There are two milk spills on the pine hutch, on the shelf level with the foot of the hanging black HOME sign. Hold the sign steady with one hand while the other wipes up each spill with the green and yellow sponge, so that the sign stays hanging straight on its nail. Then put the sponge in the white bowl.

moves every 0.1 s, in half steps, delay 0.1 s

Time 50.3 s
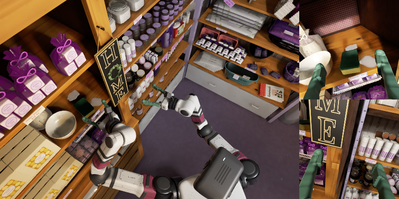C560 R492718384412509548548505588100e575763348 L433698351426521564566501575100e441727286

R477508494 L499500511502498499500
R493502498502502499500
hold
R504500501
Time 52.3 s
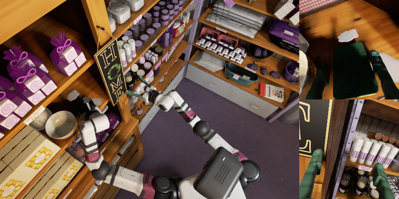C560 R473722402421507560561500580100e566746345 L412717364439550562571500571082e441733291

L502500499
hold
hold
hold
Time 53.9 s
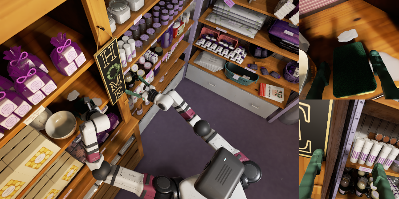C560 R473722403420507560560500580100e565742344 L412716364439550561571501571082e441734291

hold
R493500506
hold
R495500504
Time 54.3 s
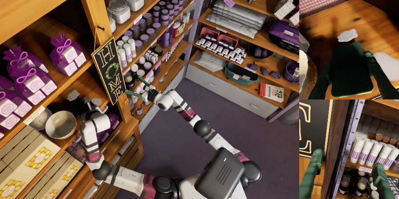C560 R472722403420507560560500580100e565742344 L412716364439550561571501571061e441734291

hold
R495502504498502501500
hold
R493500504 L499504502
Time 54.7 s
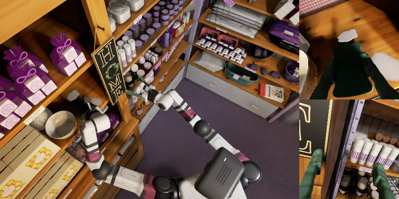C560 R472722403420507560560500580100e565742344 L412716364439550561571501571044e441733291

L505508511499506498500
L514510521499512498500
L524510531499518498500
R493502506 L531508541499522498500
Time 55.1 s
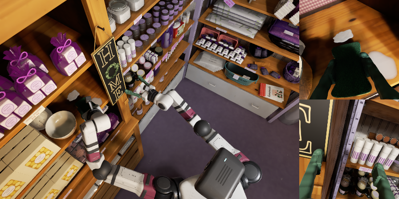C560 R472722403420507560560500580100e565741344 L415717366442550565575501566044e441734292

L535506546500524500500
L535506548500526500500
L530506545499524498500
L523506543499522498500
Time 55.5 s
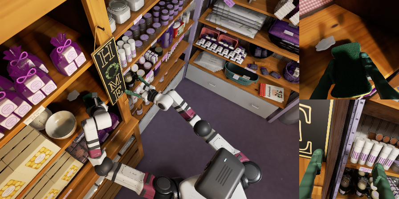C560 R472722403420507560560500580100e565741344 L423717374455550574585501552044e442735296

R492502507 L513508536499516498500
L500506527
R493502506 L479506521500496500500
L460508518500488500500
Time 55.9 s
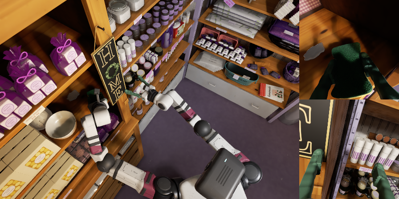C560 R472721403420507560560500580100e565741344 L425717380461550577589500545044e444736300

R492504509 L448508515500486500500
L442506515500488500500
L438506516500488500500
L439508518500490500500
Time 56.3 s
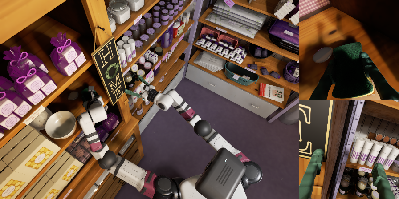C560 R472721403420507560560500580100e565741344 L416717382455550573585500552044e445735303

L441508518500490500500
L440508516500490500500
L439508514500490500500
L439508512500488500500
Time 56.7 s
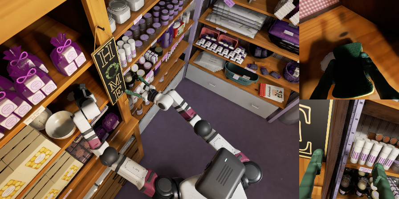C560 R472721403420506560560500580100e565741344 L405717385450550570581500558044e448732306

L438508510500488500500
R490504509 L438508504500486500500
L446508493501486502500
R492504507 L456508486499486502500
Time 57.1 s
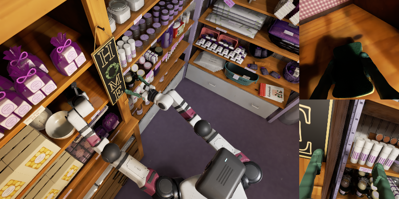C560 R472721403420506559560500580100e565740344 L395717386445550566577499564044e451726309

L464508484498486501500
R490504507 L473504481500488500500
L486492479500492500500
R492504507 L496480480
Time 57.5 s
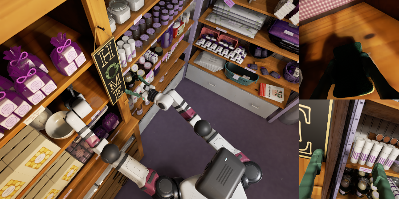C560 R472721403420506559560500580100e565741344 L390716381438550561570500571044e450725308

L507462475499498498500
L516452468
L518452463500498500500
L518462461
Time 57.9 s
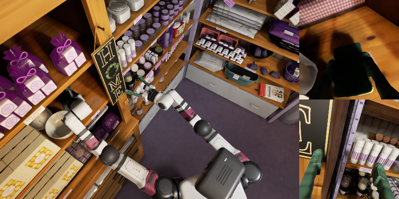C560 R472721403420506559559500580100e565741344 L393707374437550560569500572049e449722306

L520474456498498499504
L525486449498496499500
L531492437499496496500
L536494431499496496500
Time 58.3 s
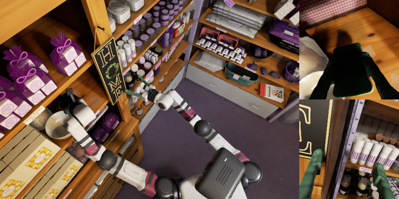C560 R472721403420506559560501580100e565741344 L400701363436550558567501574049e447723300

L530496439497498497500
L520500456497498497500
L507502481497498497507
L498504499
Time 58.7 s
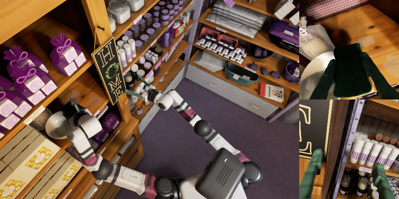C560 R472721403420506560560500580100e565741344 L407699350435551556566500575045e443723291

hold
hold
hold
L493504504
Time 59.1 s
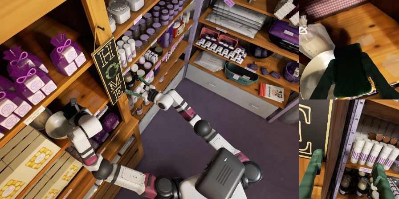C560 R472721403420506559559500580100e565741344 L407699350435552556566500575044e443723291

hold
hold
hold
hold
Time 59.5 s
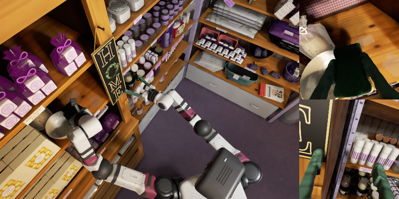C560 R472721403420506559560500580100e565741344 L407699350435552556566500575044e443723291

L491504505
L488506508
L488506508
hold
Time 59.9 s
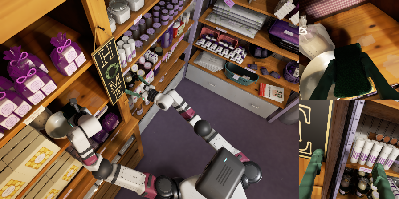C560 R472721403420506559560501580100e565741344 L407699350435552556566500575044e443723291

R493504506
hold
R492504507
R493504504 L489502497
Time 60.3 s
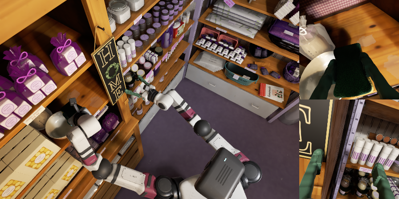C560 R472721403420506559560500580100e565741344 L406699351435552556566500575044e443723291

R498504501 L470502484
R507504496 L454504470499502498500
R516504491 L443502456499502496500
R532500482 L447502453
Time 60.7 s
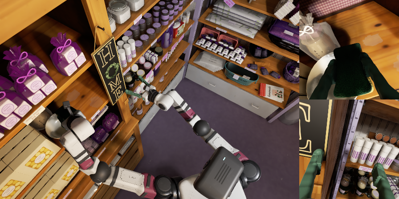C560 R473722403420507560560500580100e565744345 L399700346436553556566500575044e442722287

R555502475 L461506459498500499500
R571504473 L477518473495500497500
R578508475 L490530488494500495500
R573510478 L498536499496500495500
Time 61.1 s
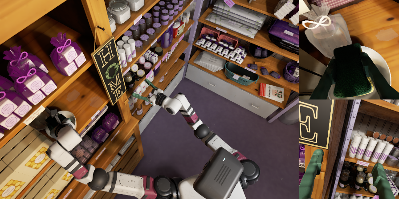C560 R485723397421507560561500580100e569758346 L391703338438556555567500575044e441722280

R559508480 L501540502496500495500
R537504483 L500540500494500495500
L499534496494500495500
R501500498 L499526496496500495500
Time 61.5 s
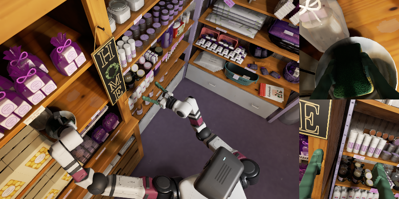C560 R496724394421507560561500580100e574768345 L391711339440560553566500575044e440724275

R500500500
hold
hold
hold
